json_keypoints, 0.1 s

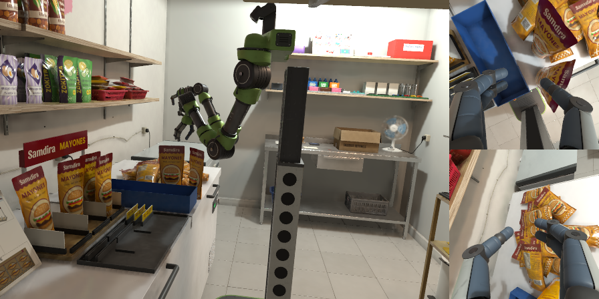R 588 -526 1353, 49 -60 -63, -87 -26 -43, 34, tips 0 -26 146, 12 25 146, -12 25 146. L 459 -161 1199, 33 -16 -93, -50 -86 -3, 53, tips 0 36 145, 12 -35 146, -12 -35 147. Base. Camera 11 1724 1477, 11 -98 -17, -99 -12 6
{"right": {"points": [529.7, -453.6, 1429.0, 611.8, -519.2, 1364.9, 564.5, -533.1, 1341.7], "thumb": [0.0, -26.3, 145.7], "index": [11.5, 25.1, 146.2], "middle": [-11.5, 25.4, 146.4]}, "left": {"points": [419.0, -142.3, 1310.3, 440.2, -193.2, 1197.6, 477.3, -129.8, 1199.9], "thumb": [0.0, 35.7, 145.3], "index": [11.5, -34.7, 146.4], "middle": [-11.5, -35.0, 146.8]}, "base": [0.0, 0.0, 0.000]}

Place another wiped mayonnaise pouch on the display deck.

{"right": {"points": [529.6, -453.6, 1429.0, 611.7, -519.2, 1364.9, 564.5, -533.0, 1341.8], "thumb": [0.0, -27.1, 145.0], "index": [11.5, 24.9, 146.2], "middle": [-11.5, 25.8, 146.3]}, "left": {"points": [382.2, -188.6, 1302.9, 392.4, -244.7, 1191.0, 441.0, -188.9, 1191.9], "thumb": [0.0, 35.9, 145.3], "index": [11.5, -35.3, 146.2], "middle": [-11.5, -35.4, 146.7]}, "base": [0.0, -0.1, 0.000]}
